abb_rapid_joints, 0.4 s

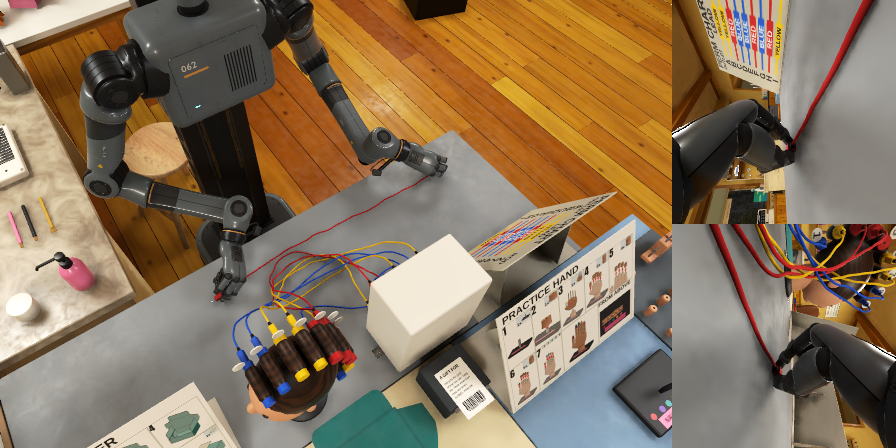R joints -7 28 -53 100 -55 -88 55, 405 -238 17, 9 -76 -64, 98 -6 20, 1, tips 17 34 124, 25 60 126, 6 44 75, -13 40 67. L joints -24 23 -7 97 -55 -50 45, 404 499 18, -1 76 -65, -96 -20 -21, 1, tips 16 -35 124, 25 -60 126, 6 -44 74, -13 -40 67. Torso joints 711. Camera 1031 -274 1196, -45 29 -84, 56 83 -1
T_ROB_R: MoveAbsJ [-7.1,28.1,-52.5,99.6,-54.8,-88.2,54.6], vmax, fine, tool0;
T_ROB_R: g_MoveTo 1.1;
T_ROB_R: Set_thumb [16.5,34.4,124.0];
T_ROB_R: Set_index [24.6,59.9,125.6];
T_ROB_R: Set_middle [5.6,44.0,74.7];
T_ROB_R: Set_ring [-13.1,40.4,66.6];
T_ROB_L: MoveAbsJ [-24.3,23.2,-7.2,96.5,-55.1,-50.4,44.8], vmax, fine, tool0;
T_ROB_L: g_MoveTo 0.6;
T_ROB_L: Set_thumb [16.2,-34.7,124.3];
T_ROB_L: Set_index [24.6,-59.5,125.9];
T_ROB_L: Set_middle [5.6,-44.1,74.4];
T_ROB_L: Set_ring [-13.1,-40.2,66.6];
Set_torso [710.6];

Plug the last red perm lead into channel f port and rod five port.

T_ROB_R: MoveAbsJ [-8.2,32.1,-53.3,108.2,-54.7,-88.2,51.1], vmax, fine, tool0;
T_ROB_R: g_MoveTo 0.0;
T_ROB_R: Set_thumb [18.0,45.5,120.2];
T_ROB_R: Set_index [23.5,48.8,121.7];
T_ROB_R: Set_middle [5.6,44.0,71.7];
T_ROB_R: Set_ring [-13.1,40.4,63.6];
T_ROB_L: MoveAbsJ [-26.7,25.2,-8.4,106.2,-50.3,-52.4,34.8], vmax, fine, tool0;
T_ROB_L: g_MoveTo 0.0;
T_ROB_L: Set_thumb [20.3,-59.9,113.4];
T_ROB_L: Set_index [22.5,-34.9,114.0];
T_ROB_L: Set_middle [5.6,-44.1,69.8];
T_ROB_L: Set_ring [-13.1,-40.2,62.0];
